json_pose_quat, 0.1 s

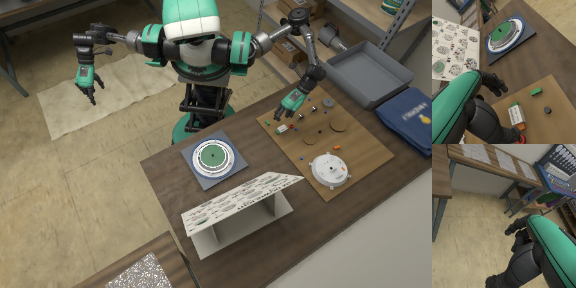R 398 -382 1013, 0 0 -100, 100 1 0, 55, tips 15 -1 125, 15 94 125, 6 43 74, -10 40 66, -22 39 60. L 300 434 912, 1 0 -100, -73 68 -1, 65, tips 15 -6 124, 24 -86 125, 7 -86 125, -10 -40 66, -21 -40 59. Base. Camera 1045 279 1870, -49 -11 -87, -17 98 -3
{"right": {"position": [0.398, -0.382, 1.013], "rotation": [0.000, 0.705, 0.710, 0.001], "gripper": 0.055, "thumb": [0.015, -0.001, 0.125], "index": [0.015, 0.094, 0.125], "middle": [0.006, 0.043, 0.074], "ring": [-0.010, 0.040, 0.066], "little": [-0.022, 0.039, 0.060]}, "left": {"position": [0.300, 0.434, 0.912], "rotation": [0.004, -0.401, 0.916, -0.002], "gripper": 0.065, "thumb": [0.015, -0.006, 0.124], "index": [0.024, -0.086, 0.125], "middle": [0.007, -0.086, 0.125], "ring": [-0.010, -0.040, 0.066], "little": [-0.021, -0.040, 0.059]}, "base": [0.000, 0.000, 0.000]}

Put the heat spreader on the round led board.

{"right": {"gripper": 0.054, "index": [0.015, 0.094, 0.126], "middle": [0.006, 0.043, 0.075], "ring": [-0.010, 0.040, 0.067], "little": [-0.021, 0.039, 0.060]}, "left": {"position": [0.259, 0.489, 0.910], "rotation": [0.004, -0.389, 0.921, -0.002], "middle": [0.007, -0.087, 0.125], "ring": [-0.010, -0.041, 0.066]}}
